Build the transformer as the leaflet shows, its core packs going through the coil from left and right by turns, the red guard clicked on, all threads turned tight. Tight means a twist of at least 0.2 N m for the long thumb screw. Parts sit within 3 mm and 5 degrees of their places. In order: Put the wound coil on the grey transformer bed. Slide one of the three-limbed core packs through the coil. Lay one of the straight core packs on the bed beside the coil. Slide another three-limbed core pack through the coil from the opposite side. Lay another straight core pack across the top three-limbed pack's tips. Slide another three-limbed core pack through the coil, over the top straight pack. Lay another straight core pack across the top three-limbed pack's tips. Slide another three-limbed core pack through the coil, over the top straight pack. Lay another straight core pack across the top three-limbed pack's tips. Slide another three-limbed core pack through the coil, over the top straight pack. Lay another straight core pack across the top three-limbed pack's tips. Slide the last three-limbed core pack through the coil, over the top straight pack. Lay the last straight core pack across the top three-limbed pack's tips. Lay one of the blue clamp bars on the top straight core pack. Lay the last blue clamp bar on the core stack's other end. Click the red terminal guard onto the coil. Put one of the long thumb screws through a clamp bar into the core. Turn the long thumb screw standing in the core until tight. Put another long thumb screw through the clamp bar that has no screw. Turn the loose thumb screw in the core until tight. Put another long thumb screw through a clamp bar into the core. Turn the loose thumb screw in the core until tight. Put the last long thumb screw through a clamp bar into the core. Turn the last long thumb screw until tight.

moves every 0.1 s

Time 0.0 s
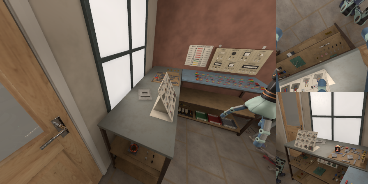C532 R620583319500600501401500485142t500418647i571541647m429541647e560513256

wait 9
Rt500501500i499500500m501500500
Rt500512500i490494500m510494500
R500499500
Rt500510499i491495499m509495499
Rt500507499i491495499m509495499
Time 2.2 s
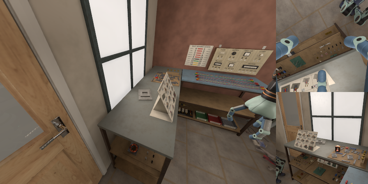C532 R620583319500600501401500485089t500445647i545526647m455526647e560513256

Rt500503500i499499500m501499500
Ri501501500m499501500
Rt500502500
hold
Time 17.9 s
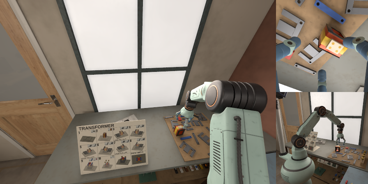C532 R591649377500600500403500478083t500450647i543525646m457525646e571538307

hold
hold
R499507497
R498515495500499500500
R497521494
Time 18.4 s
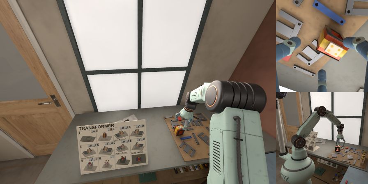C532 R591651376500600500403500477083t500450647i543525646m457525646e571539308

R497523494
R498522496500500501500
R499519498
R500515499
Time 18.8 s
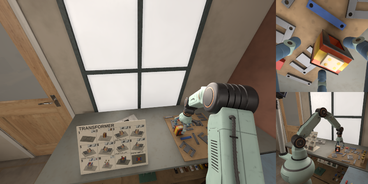C532 R590661374499600500403499477083t500450647i543525646m457525646e572542311

R500510500
R500506500
hold
hold
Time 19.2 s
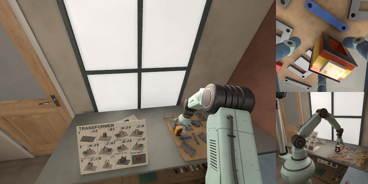C532 R590664374499600500403499477083t500450647i543525646m457525646e572544312

R500500500t500506500i495497500m505497500
Rt500512500i490494500m510494500
Rt500512500i490494500m510494500
Rt500512500i490494500m510494500
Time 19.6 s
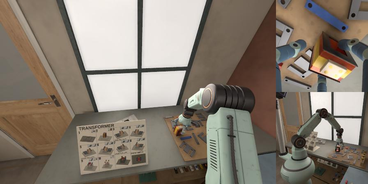C532 R590664374499600500403500477062t500461647i534520646m466520646e572544312

Rt500512500i490494500m510494500
Rt500512500i490494500m510494500
Rt500512500i490494500m510494500
Rt500505500i491495500m509495500
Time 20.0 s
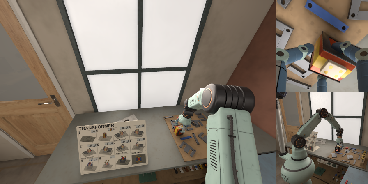C532 R590664374499600500403500477038t500475647i524514647m476514647e572544312

Rt500505500i496498500m504498500
Rt500501500i499499500m501500500
R500500500t500505498i494497497m505497498
Rt500510495i486492493m512493494
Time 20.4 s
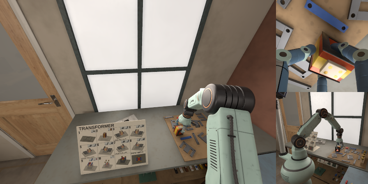C532 R590665374500600500403500477027t500479646i521512646m482511646e572544312

hold
Rt500509496
R500498500t500508497m508496496
R500496500
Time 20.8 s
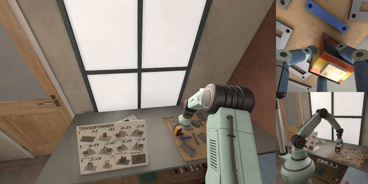C532 R590665374500600500403500477021t500482645i517510645m485509644e572544312

R500494500m509495496
R500490500t500509496i490494495m509494495
R500486500t500510495i488493494m511493494
R500483499t500511494i487492493m512493493
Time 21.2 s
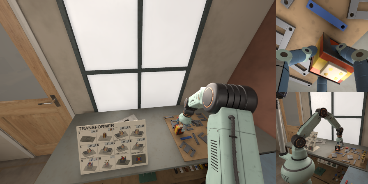C532 R590661374500600500403500477020t500482645i517510644m485509644e571542310

R500478499i487491493m513492493
R500478500t500511495
R500481500i487491493
R500488500t500512494
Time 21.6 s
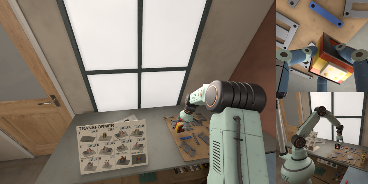C532 R590653374500600500403500477019t500482645i516509644m485509644e571538307

hold
Rt500512495i488492494m511492494
hold
R499496499
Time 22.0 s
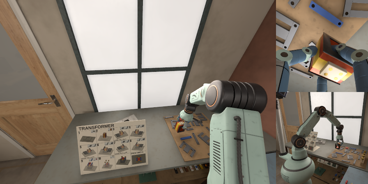C532 R590653374500600500403500477019t500483645i516509644m485509644e570538307

R497489500t500511494i489492494m510493494
R494483502t500509495i490492495m509493495
R484482506500503501500i491493496m508493496
R472486509499506501500
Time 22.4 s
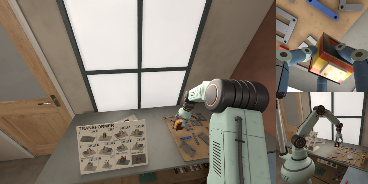C532 R587648375500600500402500479020t500482645i517509644m485508644e568536306

R462491513499509500500t500511495i490493495m509493495
R456495516500512500500
R452498518500514501500t500510495
R451499517500516501500
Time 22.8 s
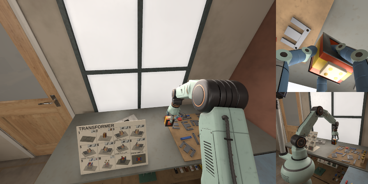C532 R565647383500600499400500499020t500482645i517509645m485508644e560538308

R451499517500517500500
R452499517501517501500i491492495
R452500517501518501500
R452499517500519501500
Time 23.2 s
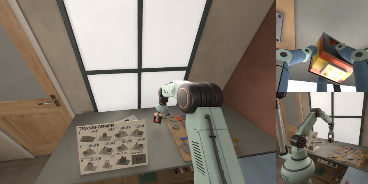C532 R546647389500600500403500522020t500482645i517509645m485508644e550542313

R450499516500519501500
R450499513501519501500
R449499509501519501500
R449499506501519501500
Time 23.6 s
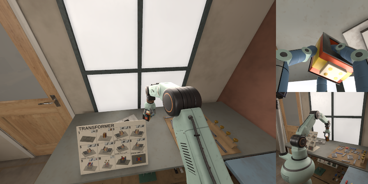C532 R520648395500600500415500553020t500482645i517509645m485508644e539549317

R449500502501518501500
R449499499501517501500
R449499496500516501500
R448499495500516501500
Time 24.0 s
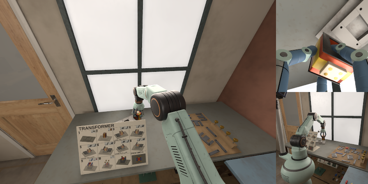C532 R498649393500600499432500573020t500482645i517509645m485508644e528554318

R451501495501514500500
R456503496501511500500
R464507496501508501500t500511495i492492495m508492495
R473511497501506501500
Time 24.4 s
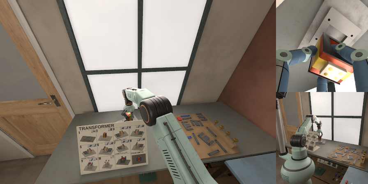C532 R481652392500600500443500582020t500482645i517509645m485508644e518561318

R485513498
R493511499
R499506500
hold
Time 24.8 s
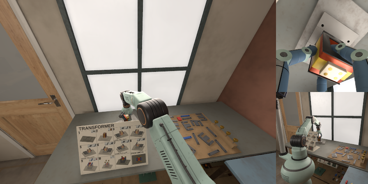C532 R477657391500600500446500584020t500482645i517508644m485508644e515565319

hold
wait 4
R501497499
hold
hold
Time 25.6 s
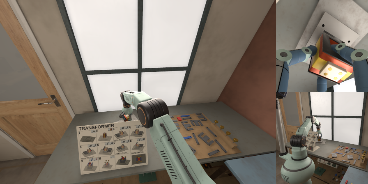C532 R477657391500600500445500584020t500482645i517508644m485508644e516565319

hold
R500498500i493492496m507492495
R499499500
R499501501501501500500
R499502501
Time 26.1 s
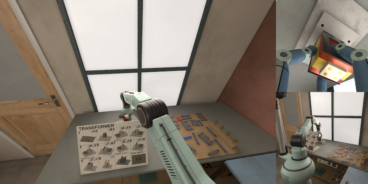C532 R477658391500600500446500584020t500482645i517508644m485508644e515565319

R499502500
R499501500500500500500
R500501501
R500501501
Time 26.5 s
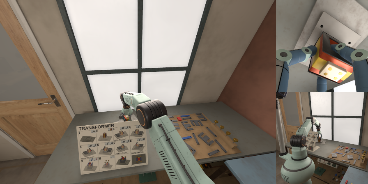C532 R476660392501600500446500584020t500482645i517508645m485508644e515567319

R500501500
R500501499
R500502499t500512494
R500502500
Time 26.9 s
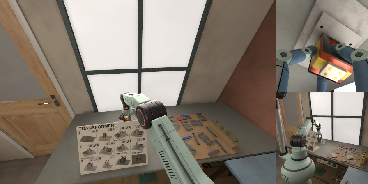C532 R476662391501600500446500584020t500482645i517508645m485508644e515568320

R501502500
R501501500
R500501499
R500501500
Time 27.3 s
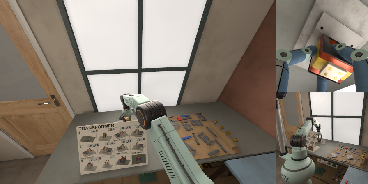C532 R476664391501600500446500584020t500482645i517508645m485508644e515569320

R500501500
R500500500
R500500499
Rt500513493
R500497500m508491495
Ri493491496
hold
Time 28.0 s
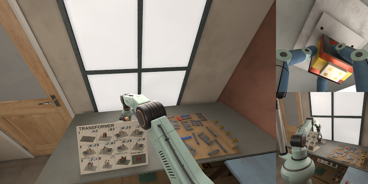C532 R476665392500600500446500584020t500482644i517508645m485508644e515570320

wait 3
R500498500t500514493i492491495
R500501500t500511495i494493497m506493496
Rt500504498i498498499m502497499
Rt500499500i501501500m499501500
Rt500497500i503501500m497501500
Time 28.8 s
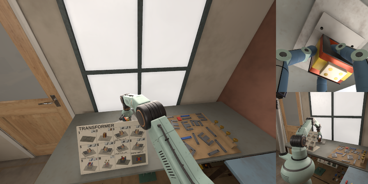C532 R476665392500600500446500584021t500481645i517509645m485508644e514570321

Rt500495500i504502500m496502500
Rt500481501i516510501m483510501
Rt500471502i528517501m470517502
Rt500476501i522513501m477514502
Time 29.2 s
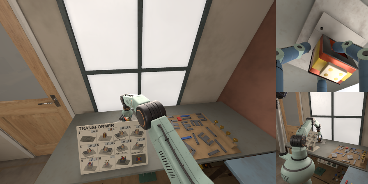C532 R476665392500600500446500584044t500469646i526515646m475514645e514570320

Ri512507501m487508501
Rt500496500i503502500
hold
R500498500
